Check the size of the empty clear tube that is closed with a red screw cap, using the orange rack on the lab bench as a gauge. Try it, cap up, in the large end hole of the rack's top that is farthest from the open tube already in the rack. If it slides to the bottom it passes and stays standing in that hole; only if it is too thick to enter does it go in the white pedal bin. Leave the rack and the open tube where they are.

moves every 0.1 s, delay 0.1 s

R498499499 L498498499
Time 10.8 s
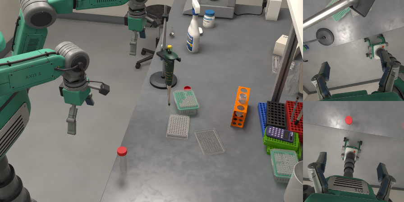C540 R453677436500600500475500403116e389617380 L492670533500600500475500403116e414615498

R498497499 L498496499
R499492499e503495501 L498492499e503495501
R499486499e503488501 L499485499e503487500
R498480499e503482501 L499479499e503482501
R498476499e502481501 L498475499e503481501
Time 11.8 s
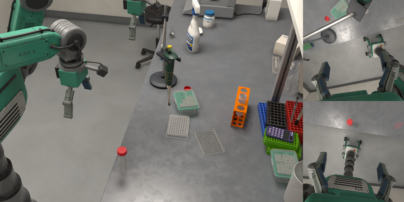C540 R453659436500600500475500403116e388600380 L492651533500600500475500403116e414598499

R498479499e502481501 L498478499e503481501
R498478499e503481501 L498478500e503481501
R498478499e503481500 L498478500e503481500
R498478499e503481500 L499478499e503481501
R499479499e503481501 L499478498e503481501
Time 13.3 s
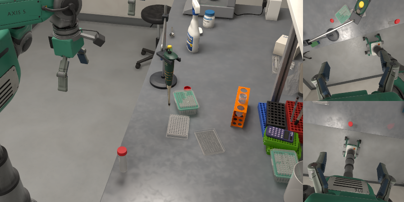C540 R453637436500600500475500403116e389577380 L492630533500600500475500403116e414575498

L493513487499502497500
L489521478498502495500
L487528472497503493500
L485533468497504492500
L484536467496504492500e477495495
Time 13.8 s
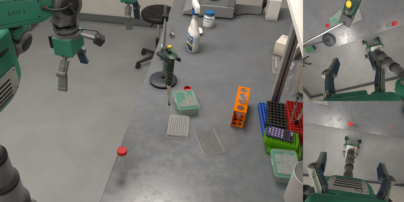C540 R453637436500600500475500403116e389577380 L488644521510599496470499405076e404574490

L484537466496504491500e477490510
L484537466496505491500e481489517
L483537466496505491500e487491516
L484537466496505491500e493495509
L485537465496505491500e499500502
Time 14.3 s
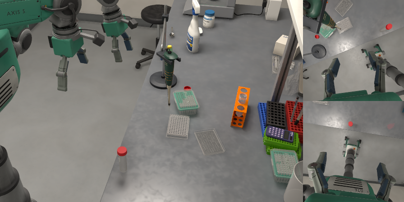C540 R453637436500600500475500403116e389577380 L480666502526596487461498408076e394569495

L485538465496504492500e506500507
L484537466496504492500e515497521
L484537466496505491500e530497540
L484538466496505491500
L484538467496505492500
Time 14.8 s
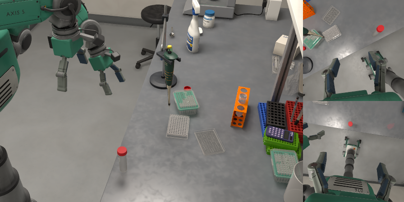C540 R453637436500600500475500403116e389577380 L472688483539589479453500412076e406569512

L486536470496504492500
L489531472496503493500
L491523477496503494500
L492514482497502495500
L494506489
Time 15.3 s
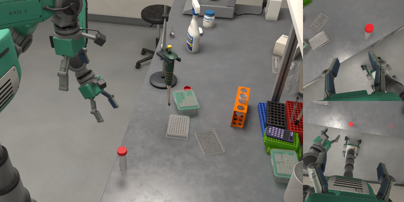C540 R453637436500600500475500403116e389577380 L466703470548583471448501414076e436586529

L497501496
hold
hold
hold
hold
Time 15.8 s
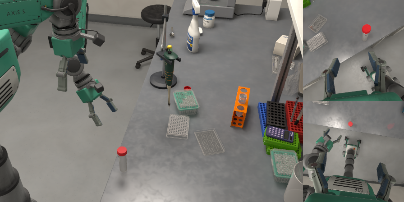C540 R453637436500600500475500403116e389577380 L466704469549582471448501414076e438587528

hold
L498498500
hold
L498498499
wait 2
B500502497
B500507486
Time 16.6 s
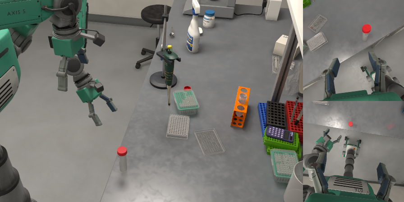C540 R453637436500600500475500403116e388577380 L466704469549582471448501415076e438587529

B499516471
B499524457
B499530446
B500535437
B500538432
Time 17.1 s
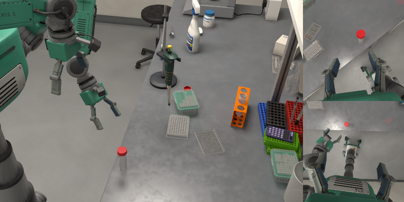C540 R451637431500600500458500409116e379577389 L470704462543582463434501425076e453587527

B500538429
B500537430
B500535435
B500531442
B500525452
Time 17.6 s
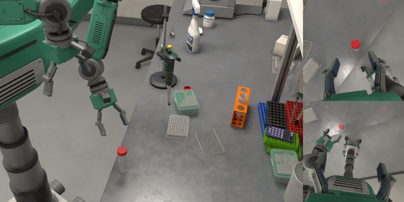C540 R450637428500600500437500422116e368577403 L475704452532582453417500444076e474587518

B500518466
B500510480
hold
hold
hold
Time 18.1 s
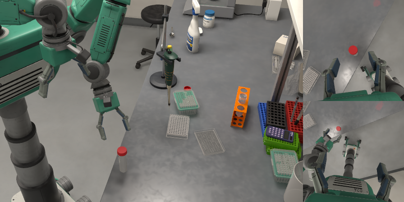C540 R449637425500600500432500427116e364577407 L476704448529582451413500450076e479587513

hold
hold
hold
R500499502 L503506499 B500500500
L505515494
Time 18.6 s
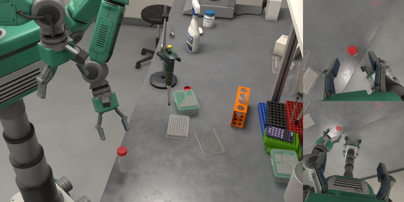C540 R449637426500600500432500427116e365577407 L476705448529582451413501450076e481588513

L508523489
L509526487500500500500
L508523489
L506517492
L503511494499500500500
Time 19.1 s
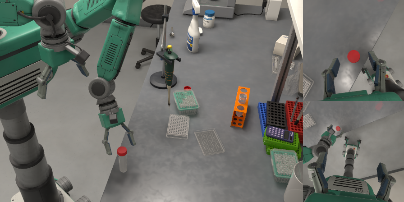C540 R449637425500600500432500427116e365577407 L481718442528583451413500450076e489600505

L501508495
L500504497
hold
hold
L498498500500500500460
L499499500500500500460
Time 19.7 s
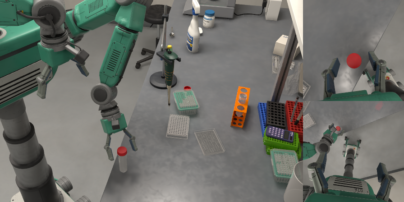C540 R448637425500600500432500427116e365577407 L482721440528582451413500450076e491603503

L499499500500500500460
L499498500500500500460
L498498500500500500460
L498498501500500500464
hold
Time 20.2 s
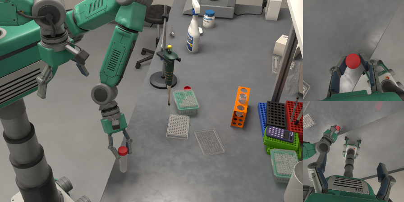C540 R448637425500600500432500427116e365577407 L482721440528582451413499450030e491603504

L499499500
hold
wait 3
L499490500
L499480500e490483508
L500467500e482472513
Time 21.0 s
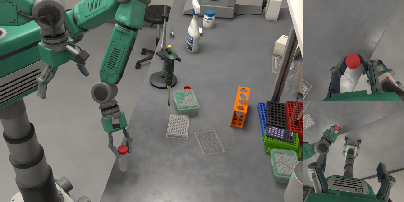C540 R449637425500600500432500427116e365577407 L482717440528582451413499450030e489600506

L502458501500499499500e472463517
L509453502500498499500e464459519
L518453502501497500500e457460518
L529457503501495500500e456466512
L537465504500493500500e458475502
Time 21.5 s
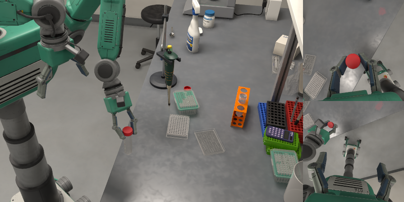C540 R448637425500600500432500427116e365577407 L491694442530583452416500446030e469579515

L544474505500492499500e468486492
L548483506500491499500
L550490507500491499500
L551496507500491499500
L551498508500491499500
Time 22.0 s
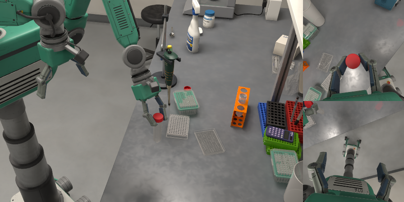C540 R448637425500600500432500427116e365577407 L518686446538582458426500433030e459576509

L551498509501491499500
L550498510501490499500
L548498512500490499500
L548498517500490499500
L547498522500490499500e515519482
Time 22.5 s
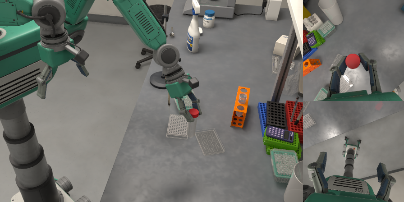C540 R448637425500600500432500427116e365577407 L546685453545582466439501421030e463584497

L544498526500490499500
L542498529500490499500
L540498533500490499500
L537498536500489499500
L533498539500490499500e518515500
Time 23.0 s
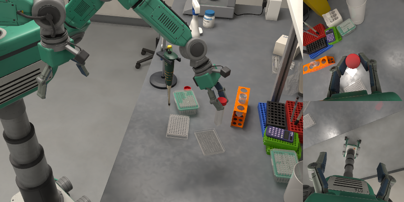C540 R449637425500600500432500427116e365577407 L570685470551582475455501411030e473591495

L530498542501490499500e519514502
L527497544501490499500e519511507
L524497546500491499500e519510510
L523498547500491499500e519511512
L522498548500491500500e519512512
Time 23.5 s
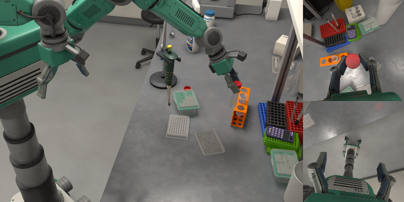C540 R448637425500600500432500427116e365577407 L586685495555582485472501404030e483596501

L522498548500491500500
L522497547500491499500
L521498548501490499500
L521497547501490499500
L519497543500492499500
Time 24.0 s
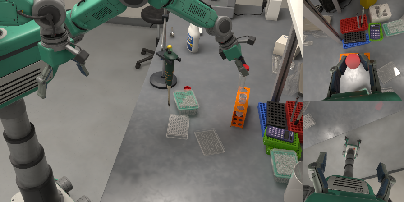C540 R449637425500600500432500427116e365577407 L598685521557582495489501401030e492602509

L517497539500493499500e518519511
L513497531500494499500
L508498520501496499500
L503497509
L499497503
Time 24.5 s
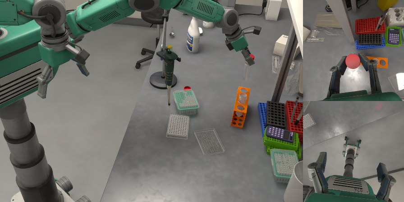C540 R449637425500600500432500427116e364577407 L605685536558582500498502400030e498607514

hold
hold
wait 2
L497498499
L497497499
L497497499
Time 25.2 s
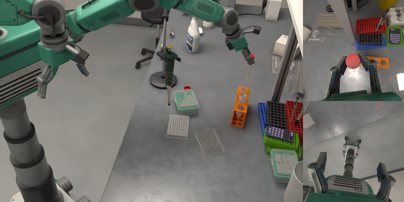C540 R448637425500600500432500427116e364577407 L605685536558581501498502400030e497607514

hold
hold
hold
L499506498
L500515496
L500522496
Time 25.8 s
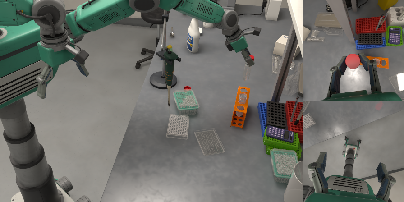C540 R448637425500600500432500427116e364577407 L605689535558582501498502400030e498609514

L500523496500500500500
L499522498
L498519500
L498518500
L498518500
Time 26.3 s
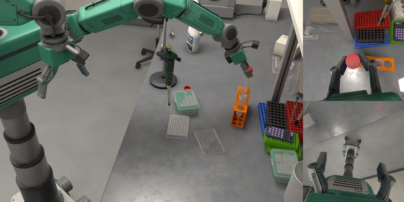C540 R449637425500600500432500427116e364577407 L606702534558582501498502400030e502614516

L498522500
L498525499e510521500
L498524500e509521499
L497521500e509518503
L497515500e507515503
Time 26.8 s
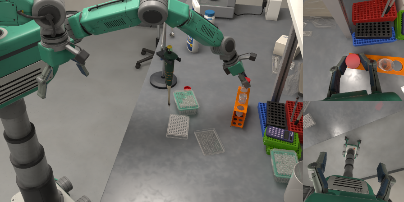C540 R449637425500600500432500427116e364577407 L606715534558582501498502400030e506621517

L497509500e505512502
L498503501e504509502
L498499500e503507500
Le502507498
hold
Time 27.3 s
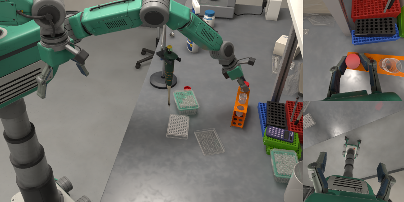C540 R448637425500600500432500427116e364577407 L606718534558582501498502400030e507623519

L498499500500500500535
hold
hold
hold
hold
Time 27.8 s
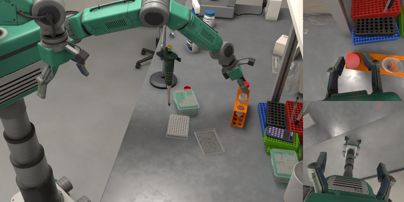C540 R449637425500600500432500427116e364577407 L606719534558582501498502400065e507623518

hold
L497496500
L493490500
L488482500
L485471500
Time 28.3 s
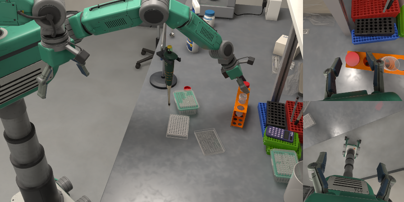C540 R449637425500600500432500427116e364577407 L604715534558582501498502400065e505619519

L483462501
L485457500
L489457500
L492466500
L495476500
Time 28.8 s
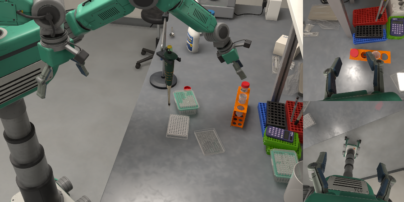C540 R448637425500600500432500427116e364577407 L598695533558581500498502400065e496604516

L497487501
hold
hold
hold
hold
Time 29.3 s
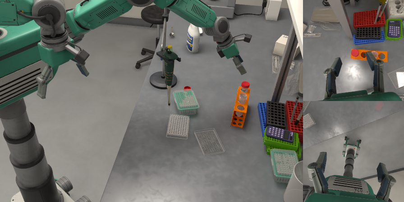C540 R449637425500600500432500427116e364577407 L597693534558582501498502400065e495603515

hold
hold
hold
hold
hold
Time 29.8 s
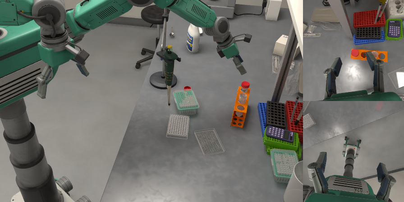C540 R449637425500600500432500427116e364577407 L597693534558582501498502400065e495603515

hold
hold
hold
hold
hold
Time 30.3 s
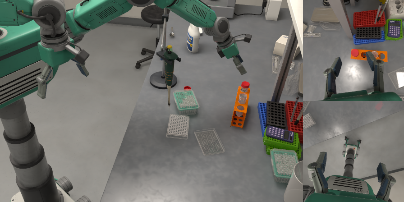C540 R449637425500600500432500427116e364577407 L597693534558582501498502400065e495603515

done
